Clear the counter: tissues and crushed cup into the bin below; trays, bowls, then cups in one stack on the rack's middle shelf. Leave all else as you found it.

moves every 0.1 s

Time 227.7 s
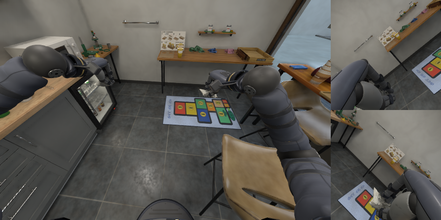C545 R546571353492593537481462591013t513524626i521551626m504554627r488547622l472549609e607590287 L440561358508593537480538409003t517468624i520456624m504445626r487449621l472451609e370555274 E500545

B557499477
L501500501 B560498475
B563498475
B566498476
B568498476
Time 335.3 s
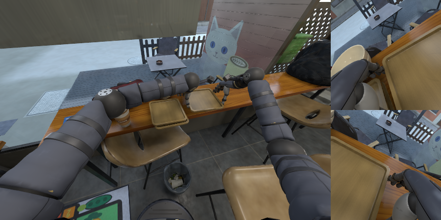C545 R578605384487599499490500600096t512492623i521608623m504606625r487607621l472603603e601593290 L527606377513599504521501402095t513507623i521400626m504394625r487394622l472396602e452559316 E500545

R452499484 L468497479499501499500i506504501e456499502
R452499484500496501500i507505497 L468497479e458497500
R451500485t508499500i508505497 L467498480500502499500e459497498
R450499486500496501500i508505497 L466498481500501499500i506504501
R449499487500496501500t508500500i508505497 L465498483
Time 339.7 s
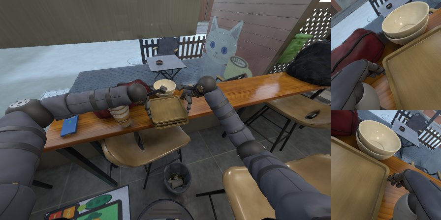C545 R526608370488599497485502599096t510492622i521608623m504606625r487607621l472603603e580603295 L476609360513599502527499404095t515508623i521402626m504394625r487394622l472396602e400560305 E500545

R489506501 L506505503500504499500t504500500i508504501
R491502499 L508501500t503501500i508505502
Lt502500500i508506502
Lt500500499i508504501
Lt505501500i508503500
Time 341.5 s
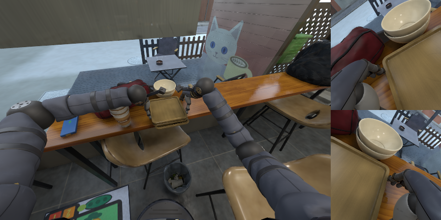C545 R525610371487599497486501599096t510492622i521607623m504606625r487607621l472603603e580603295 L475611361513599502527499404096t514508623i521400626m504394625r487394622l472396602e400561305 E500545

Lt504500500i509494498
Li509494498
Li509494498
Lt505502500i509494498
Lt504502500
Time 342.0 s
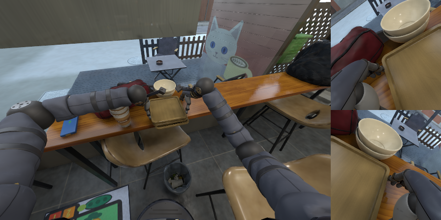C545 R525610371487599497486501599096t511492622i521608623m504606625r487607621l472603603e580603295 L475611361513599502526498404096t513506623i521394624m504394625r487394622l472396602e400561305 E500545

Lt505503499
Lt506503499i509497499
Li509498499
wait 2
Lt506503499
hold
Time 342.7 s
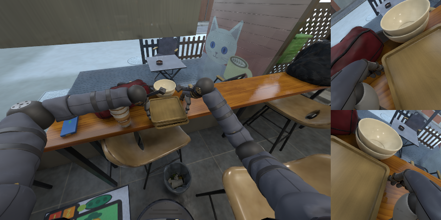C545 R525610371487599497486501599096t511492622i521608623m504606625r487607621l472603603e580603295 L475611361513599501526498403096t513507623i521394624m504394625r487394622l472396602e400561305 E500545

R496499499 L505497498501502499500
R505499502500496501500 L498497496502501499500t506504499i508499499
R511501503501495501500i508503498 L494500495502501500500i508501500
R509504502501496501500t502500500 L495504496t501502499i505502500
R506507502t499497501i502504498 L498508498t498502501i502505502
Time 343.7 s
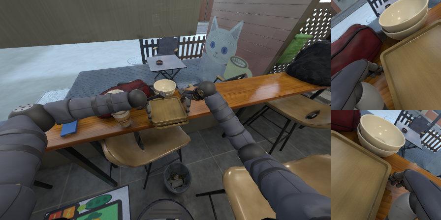C545 R527614372486599497482500598096t515488623i520607624m504606625r487607621l472603603e582605293 L476615360513599503526500403096t514512623i520395625m504394625r487394622l472396602e400564305 E500545

R494500498 L507500501e506497504
hold
R496500499 Lt504500500
Rt503500500i503499500 Lt506500500
Rt504500500 Li503498499
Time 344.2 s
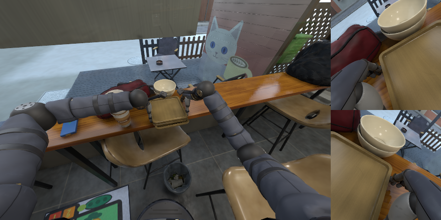C545 R526614372486599497483500598096t512488623i518605624m504606625r487607621l472603603e581605293 L477615360513599503526500403096t512512623i518395624m504394625r487394622l472396602e401563305 E500545

Rt505500500i504499500 Lt507501500
Ri505501500 L503499500i504498499
Rt506501501 Lt507501501i504500501
Ri506502500 Lt508500501i504503502
Lt508500500i505503501
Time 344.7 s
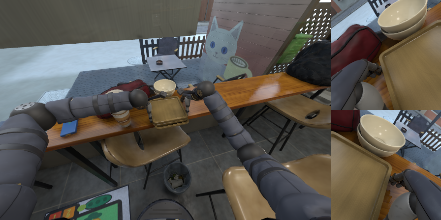C545 R526614372487599497483500598096t513488623i520605624m504606625r487607621l472603603e581605293 L476615360513599503526500403096t513513623i519395624m504394625r487394622l472396602e401563305 E500545

Rt507501500 Lt508499500i505504501
R496498497i505501500 L505498499t508499501
R497495495i505501500 L507495497t508498501i505500500
R498494493t508499500i505501500 L509493494t508498501i505498499
R500495490501498501500 L512494490t508497501i505496499
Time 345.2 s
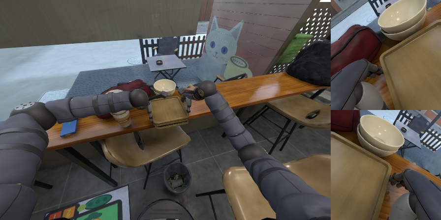C545 R527613370487599497482500598096t513489623i521606624m504606625r487607621l472603603e582605293 L477614359513599503526500404096t515514622i520399626m504394625r487394622l472396602e401563305 E500545

R500499489 L512498490i506496498
R498502491t509499499i506500500 L510501493t509498501i506496498
R496503495t509500499 L508502497t508499501i506496499
Rt512501500
R493500498t509502501 Lt509499501i506495498
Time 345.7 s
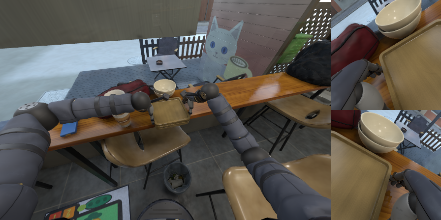C545 R529614368486599498482500598096t515489623i521607624m504606625r487607621l472603603e584606290 L479615357513599503526499404096t514511623i520395625m504394625r487394622l472396602e402563306 E500545

Rt510502500 Li507496498
Rt506502500 Lt510500500
hold
Rt505501500i506498501 Lt510501500
Rt503501500
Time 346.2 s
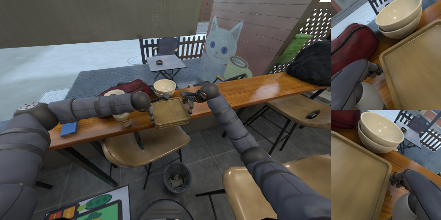C545 R529614368486599497482500598096t513491622i520608623m504606625r487607621l472603603e584606290 L479615357513599503527500404096t515511623i521396625m504394625r487394622l472396602e402563306 E500545

Rt506501500i507497501 Lt509501500i506495498
Rt504501500
Rt507501500
Ri507496501
Lt508501500i507494498
hold
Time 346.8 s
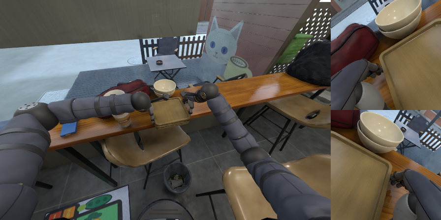C545 R529615368486599498483500599096t512491622i521607623m504606625r487607621l472603603e584606290 L479615356513599503527500404096t516512623i521395625m504394625r487394622l472396602e402563306 E500545

Ri507493503 Lt507501500
Rt507501501i507491503 Li506495498
hold
Ri507491502 L505498500t507502499
Ri507492502
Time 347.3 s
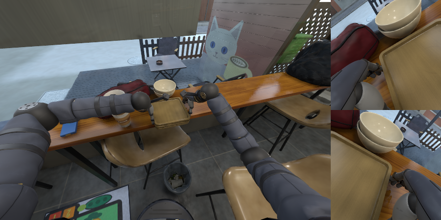C545 R529614368486599498483500599096t513490622i521603625m504606625r487607621l472603603e584606290 L479615356513599503526499404096t515511623i521393624m504394625r487394622l472396602e402563306 E500545

Rt504502501i506491503 Lt508503499
Rt505502501i506490503 Lt510503499
Rt504502500i506491502 Li506497499
Rt506501500 Lt511503499
Rt505501500
Rt504501501 Lt509502499i505497499
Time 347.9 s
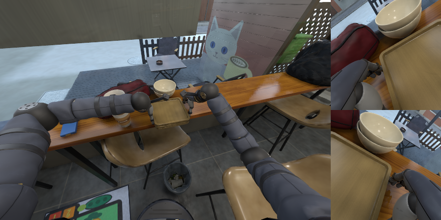C545 R529614368486599498483500599096t513490622i521598626m504606625r487607621l472603603e584606290 L479615356513599503526500404096t515512623i521394624m504394625r487394622l472396602e402564306 E500545

Ri506493502
Rt506501501 Lt507502500
Rt505502500i507494501 Lt504502500
Rt505502500i507495501
Rt504502500 Lt504501499
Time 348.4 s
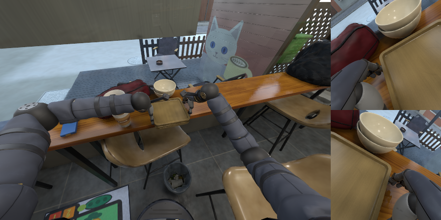C545 R529614368486599498483500599096t514491622i521598626m504606625r487607621l472603603e584606290 L479615356513599503527499404096t513513623i521394624m504394625r487394622l472396602e402564306 E500545

R497499498t505501501i507496501 L502498500
R504497499i506495501 L495498498
R507491500 L492491497501501500500t506501500
R506480500t500499500i504498500 L493481498t503499500
R504472500t500497500i500501500 L496473498t501499501i500501500
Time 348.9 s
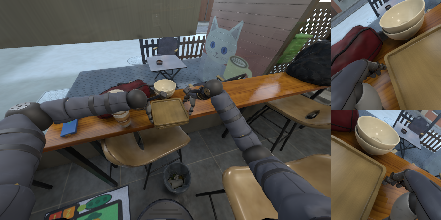C545 R532609369486599498481500598094t518491623i527593627m504606625r487607621l472603603e586604292 L476610356513599504526500403096t518513622i526391623m504394625r487394622l472396602e399562304 E500545

R502470501t500496500i496509498 L497469499t499499501i496502501e497482500
R501478500i495511498 L498475500i495502501
R501489500t497499500i495509498 L499487500t497499500
Lt498500500
hold
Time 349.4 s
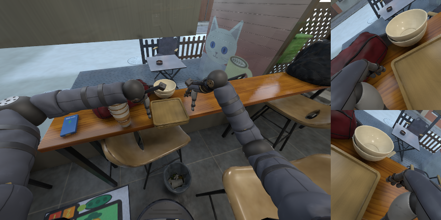C545 R532601369486599498481500598096t516488623i521604625m504606625r487607621l472603603e585600295 L476601356513599504526500403096t515512623i521395624m504394625r487394622l472396602e398556304 E500545

L500500500
hold
R498499503501498501500t499510501i500492500m500491500r500490500l500493504 L499499498500502503500
R495496508504493502500t499514501i500488500m500487500r500487500l500490505 L497498494501506509500
R494494511507489503500t500514501i500488500m500487500r500487500l500490505 L496496491502508514500
R494493512508488503500i500488500m500487500r500487500l500489503 L496496491502509516500
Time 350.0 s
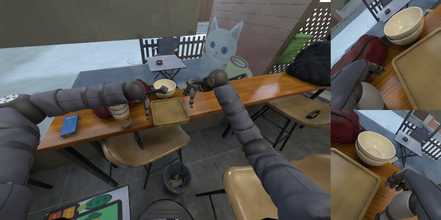C545 R530599372484599501472494596077t515500626i521592625m504594625r487594621l472594608e585600296 L474600353502600505519504402096t515513623i521395624m504394625r487394622l472396602e399554305 E500545

R494494513508488504500i500487500m500488500r500487500l500489502 L496496491502509516500
R493494513508488504500t500503498i500489500m500488500r500488500l500494500 L496496491502509516500
R493494513507488504500t500509499i500495500m500495500r500495500l500496500 L496497490502510516500e505486503
R493493513507488504500t500511500i500497500m500495500r500496500l500496500 L495497490502510516500
R493493512508488504500t500504500i500496500m500498500l500497500 L495497490502509515500
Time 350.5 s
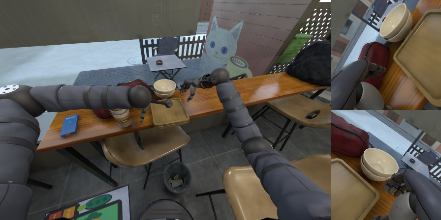C545 R526596379476596510452479585052t515512624i521578625m504579625r487580621l473581609e584599297 L471599349474596511499511401096t515513623i521395624m504394625r487394622l472396602e403548307 E500545

R493494512508488503500t501513499i500491499m500494499 L496498490502509515500
R493494513508488503500t500502500i500499500m500499500 L496497490502509516500
R493494513508488504500t500513498i500496499m500497499 L495497491502509516500
R493494513507489504500t499497501i500505501m500502501 L495498490501509516500
R493494513507489504500 L495498490501509516500
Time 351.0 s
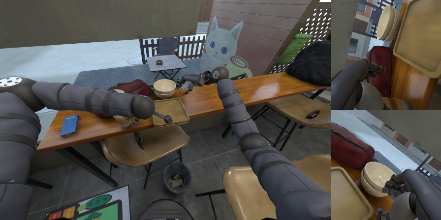C545 R522593386467593517437464569037t515522624i521573625m504575625r487578621l473580609e581597300 L467597344450584521478511403096t515513623i521395624m504394625r487394622l472396602e406544308 E500545

R493494513508488504500t500494501 L495498490502509515500
R493494513508488504500 L495497490502509515500e507489502
R493494513507488503500 L495498490502509516500e508486502
R493494512507488503500 L495498490502509516500e509486502
R494495513508488503500 L495498489502509515500e511481501
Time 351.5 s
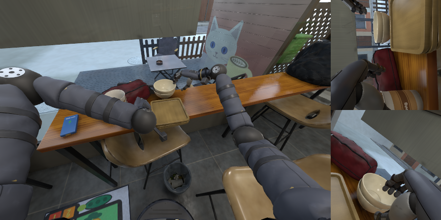C545 R518590393456588520426452548046t515517625i521577626m504577626r487578621l473580609e575592305 L464595339433566534460506409096t515513623i521395624m504394625r487394622l472396602e410538309 E500545

R494494514508488504500 L494498490502509515500e512478500
R495495510506491503500 L495499492501507512500
L498499496500503506500
R499499501501499500500
hold
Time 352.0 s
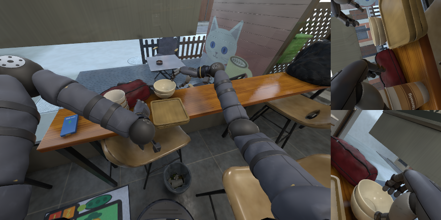C545 R516588398450584522423446534046t515517625i521577626m504577626r487578621l473580609e571586309 L462594336427553542450500413096t515513623i521395624m504394625r487394622l472396602e414532309 E500545

L500500500500500500500
R499506500 L494502503
R497518502 L485504508
R495525503 L478506512
R494524503 L476507513
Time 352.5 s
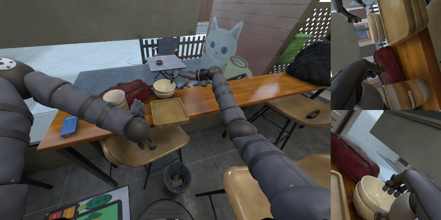C545 R515594399450584522423446534046t515517625i521577626m504577626r487578621l473580609e569588308 L456595339426553542450500413096t515513623i521395624m504394625r487394622l472396602e408533307 E500545

R494522502 L478506512
R495521502 L481505511e482498490
R497520502 L482505511
R497520501 L482505511
R497516501 L485505508
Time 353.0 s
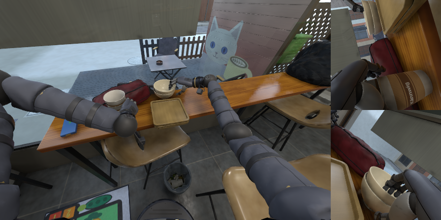C545 R512605400450584522423446534046t515517625i521577626m504577626r487578621l473580609e566591307 L446599346426553542451500413096t515513623i521395624m504394625r487394622l472396602e398533302 E500545

R497508501 L492502504500501500500
R499501500
hold
hold
hold
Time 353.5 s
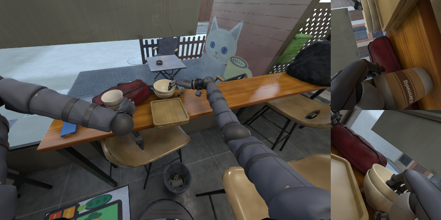C545 R512608400450584522423446534046t515517625i521577626m504577626r487578621l473580609e566591307 L444599347427553543450500414096t515513623i521395624m504394625r487394622l472396602e396534300 E500545

hold
Rt500505500i500494500m500495500r500496500l500496500
Rt500506500r500495500l500495500
Rt500506500i500493500m500494500r500495500l500495500
Rt500505500i500493500m500494500r500495500l500495500
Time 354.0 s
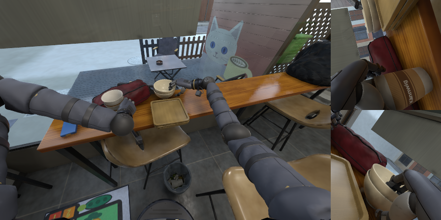C545 R512608400450584522423446534035t515522625i521571626m504572626r487573621l473575609e566591307 L444599347427553543450500414096t515513623i521395624m504394625r487394622l472396602e396534300 E500545

Rt500505500i500493500m500494500r500495500l500495500
Rt500505500i500493500m500494500r500495500l500495500
Rt500505500i500493500m500494500r500495500l500495500
Rt500505500i500493500m500494500r500496500l499500500
Rt500505499i500492499m500494499r500495500l500501500
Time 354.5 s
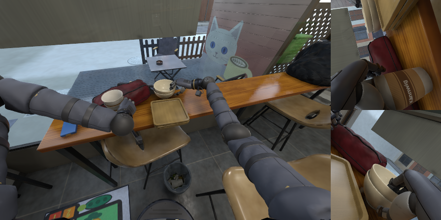C545 R512607400450584522423446534017t515529625i521561626m504562626r487565621l472569609e566591307 L444599347427553543450500414096t515513623i521395624m504394625r487394622l472396602e396534300 E500545

Rt500506500i500498499m500494500r500495500
Rm500495500r500495500
Rt499504500m500495500r500495500
Rt499506499m500500499r500495500
Rt500506499m500500499r500501500
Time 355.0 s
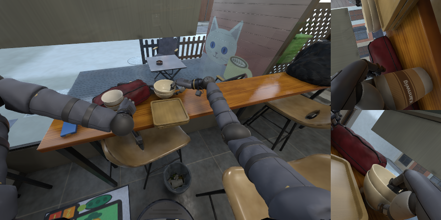C545 R512607400450584522423446534008t515535625i521560626m504557626r487559622l472571609e566591307 L444599347427553543450500414096t515513623i521395624m504394625r487394622l472396602e396534300 E500545

Rt500502499m500498499r500499500
Rt501508497i500494498m500495499r501497499
Rt502519493i500487496m501492497r501496498l500499500
Rt504530486i499482493m501490495r501494498l500498500
Rt504533484i499482492m501490495r500495498
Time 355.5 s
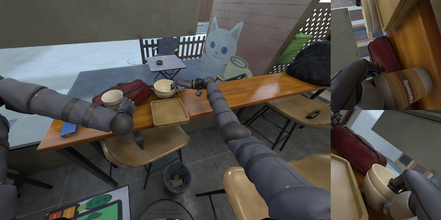C545 R512607400450584522423446534006t515536624i521558625m504556625r488559622l472570609e566591307 L444599347427553543450500414096t515513623i521395624m504394625r487394622l472396602e396534300 E500545

Ri499483493l500498500
Rt505532484m500490495l500498500
Rl500498500
Rt504530485i499483492m500490495r501495498l500498500
Rt504528486i499481492m501489495l500498500
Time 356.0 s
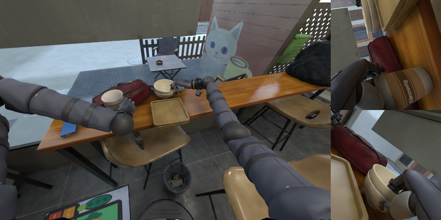C545 R512607400450584522423446534002t515540623i520558625m504556625r487558621l472567609e566591307 L444599347427553543450500414096t515513623i521395624m504394625r487394622l472396602e396534300 E500545

Ri500481492l501498500
Rl501498500
Rt503528486
Rl500498500
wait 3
Rm500490495l500498499
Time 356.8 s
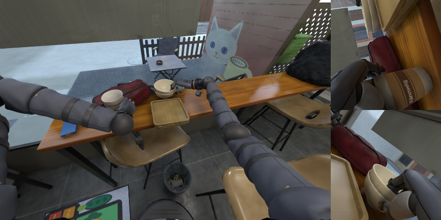C545 R512607400450584522423446534002t516539623i522558625m504555625r488557621l473566610e566591307 L444599347427553543450500414096t515513623i521395624m504394625r487394622l472396602e396534300 E500545

hold
hold
Rl500499500
hold
hold
Rt502528486
hold
hold
hold
hold
Rt501528486
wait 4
Ri498480491
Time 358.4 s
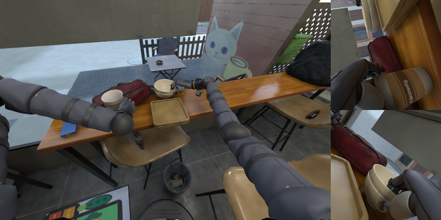C545 R512607400450584522423446534002t516539623i523558625m504555625r488557621l473565609e566591307 L444599347427553543450500414096t515513623i521395624m504394625r487394622l472396602e396534300 E500545

hold
Rr500497499l499499500
R500500499t500530486m501491496l498499500
Rt500532485i492484492m501492496
hold
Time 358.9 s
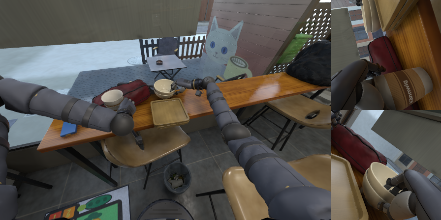C545 R512607400450584522423446534003t516537624i525556625m504554625r488557621l474566609e566591307 L444599347427553543450500414096t515513623i521395624m504394625r487394622l472396602e396534300 E500545

Rt501532485l498498500
Rr500496499l500498500
Rt502530486
Rl500498499 Lt500496501i500504501m500504500r500504500l500502501
Rr501495498 Lt500488501i500512501m500512500r500512500l501508504
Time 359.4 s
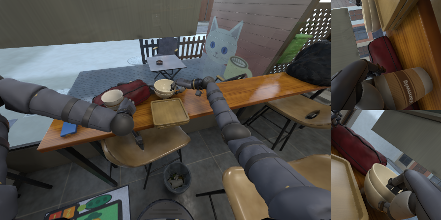C545 R512607400450584522423446534002t516538624i523557625m504554625r487557622l473565609e566591307 L444599347427553543450500414096t515510624i521399626m504396625r488397622l472398603e396534300 E500545

Li500511500m500512500r500512500
Ri497481492l500499500 Lt500487500i500508499m500512500r500512500
Lt499502500i500502499m500505500r500505500l500504502
Ri496480491 Lt499497501i500501500m499500500r500501500l500507503
Ri494480490l500499500 Lt499490501i500502500m500499500
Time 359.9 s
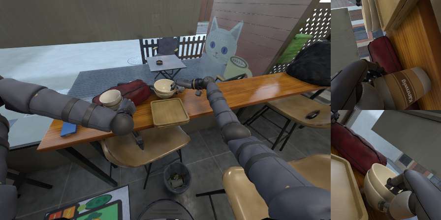C545 R512607400450584522423446534003t517538624i527556625m505554625r488557621l474565609e566591307 L444599347427553543450500414080t516503624i521409625m504407625r487407622l472408608e396534300 E500545

Rt501530485i494480490 Lt500485501i500504501m500501500r500501500l500499500
Ri492480490l499499500 Lt499485501i500507501m500503500l500502501
Rt502532484i494482491 Lr500502500l500501500
Rt503530485i500484493 Ll500502501
Ri502486494 Ll501502501
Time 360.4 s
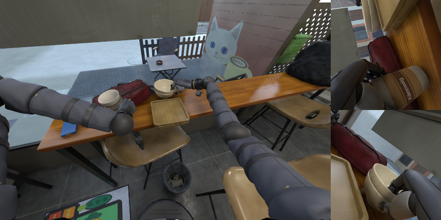C545 R512607400450584522423446534002t515539624i517556625m504554625r488557621l473565609e566591307 L444599347427553543450500414077t517500625i521409626m503408625r487408622l472409608e396534300 E500545

Rt503529486l499499500 Lm501502500r500502500
Ri502484493 Lt498486500l501501500
hold
R501499500501500501500t502529486i501483493l500498500 Lt497487500l500502501
R502492500504500504500
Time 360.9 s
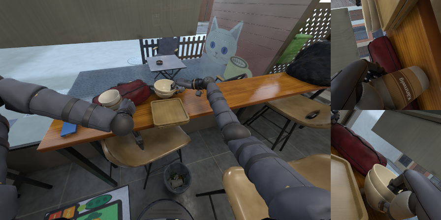C545 R512607400450583523423445533002t516539624i520557625m505554625r488557621l473565609e566591307 L444599347427553543450500414077t516500624i521409626m504408626r487408621l473409608e396534300 E500545

R503483498507500507500m500492496
R502474492508502508500t501529486i499482492
R500469483507505507500i499481491 Lt499486501l500501500
R498467472505508504500t499529486r500497499
R498470463502511502500i500481492l500498500
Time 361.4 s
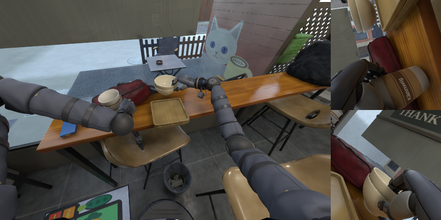C545 R512595392446576535431436534002t517539624i520558625m504554625r488555621l473564609e571601299 L444599347427553542450500414076t515500624i521409626m504407626r487408621l473410608e396534300 E500545

R496476457501514501500
R495483453501515501500l501498499
R494490450502516502500t499528486i503482492r501497499
R494494448502516502500l499499500
R494496448502515501500i501481492r500497499l498500500
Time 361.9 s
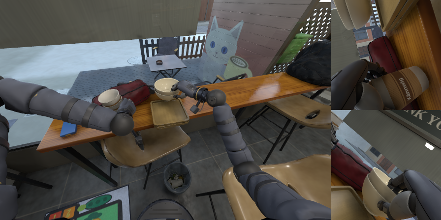C545 R510590367458576549444435552003t518538624i522558625m504553625r488555621l474564609e578617281 L444599347427553542450500414076t515499624i521409626m504407626r487408621l472409608e396534300 E500545

R494496449501515501500t498529486l498499500
R495496450501516501500t497529486m501493497l498498500
R495496451501516500500l500498500e485520470
R497496466502511500500m500494497r501496499e492511481
Rl500498500e497504492
